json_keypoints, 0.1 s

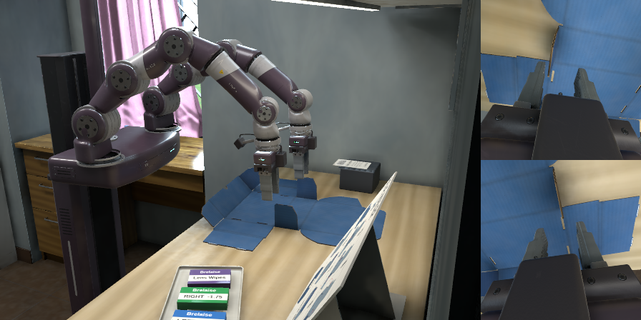R 533 -113 101, 6 2 -100, -9 -100 -2, 44. L 580 99 92, 5 -3 -100, -9 -100 2, 44. Base. Camera 797 -1186 535, -29 91 -30, 95 30 -2
{"right": {"points": [526.2, -115.5, 220.6, 535.8, -81.6, 101.6, 530.0, -145.0, 100.1]}, "left": {"points": [573.7, 101.8, 211.5, 577.1, 66.5, 92.4, 582.7, 130.7, 91.0]}, "base": [0.0, 0.0, 0.000]}

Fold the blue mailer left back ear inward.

{"right": {"points": [524.8, -120.9, 222.7, 533.5, -87.5, 103.4, 527.8, -151.0, 102.2]}, "left": {"points": [580.3, 108.2, 211.4, 584.4, 73.3, 92.3, 589.9, 137.4, 91.1]}, "base": [0.1, 0.1, 0.000]}
